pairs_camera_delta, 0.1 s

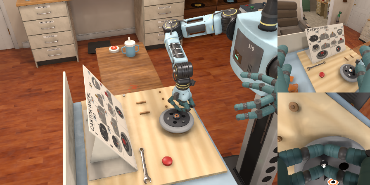R 197 80 1313, 4 79 62, 72 40 -56, 0, tips 19 -6 109, 19 7 109, -19 7 108, -19 -7 108. L 289 7 775, -87 1 49, 36 -67 65, 112, tips 19 66 131, 19 -66 131, -19 -66 131, -19 66 131. Base. Camera 942, -4 -79 -62

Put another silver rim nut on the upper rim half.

R: position x=+5 y=+4 z=-5 rotation rx=+1.2 ry=+20.5 rz=+16.0 thumb thumb_x=+0 thumb_y=+0 thumb_z=-1 index index_x=+0 index_y=-2 index_z=-1 middle middle_x=+0 middle_y=+0 middle_z=+0 ring ring_x=+0 ring_y=+0 ring_z=+0 | L: position x=+0 y=+0 z=+0 rotation rx=-0.1 ry=+0.0 rz=+0.0 | base forward=+0 left=+0 turn_left=+0.0
